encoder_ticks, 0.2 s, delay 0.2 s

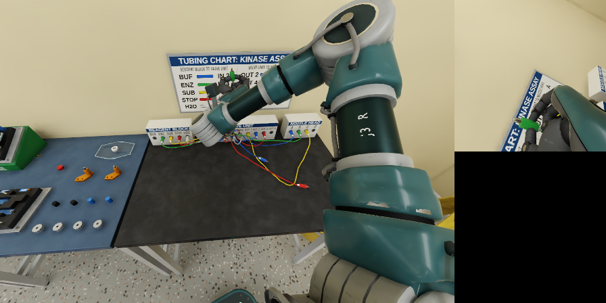R joints 122 32 -143 111 -156 112 47, 626 -272 375, 95 -22 22, -22 -98 -2, 0, tips 16 36 105, 18 57 109, 7 45 63, -10 43 56, -22 42 51. Torso joints 725. Base. Head -24 46. Camera 130 -37 597, 63 -28 -72, -40 -91 0
3438,2407,425,3308,271,3318,2585,0,16,36,105,18,57,109,7,45,63,-10,43,56,-22,42,51,725,0,0,2048,1777,2572

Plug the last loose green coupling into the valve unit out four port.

3443,2409,427,3310,274,3316,2579,0,22,56,94,23,36,93,7,45,63,-10,43,56,-22,42,51,725,0,0,2048,1776,2572
